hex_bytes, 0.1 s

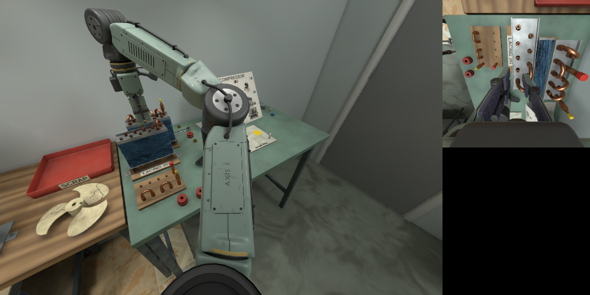R -275 245 471, 1 100 0, -53 0 85, 24. Base. Head -9 39. Camera 484, 0 63 78, 100 0 0

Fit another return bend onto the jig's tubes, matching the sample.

8236EC831800800800CD7800800800800800
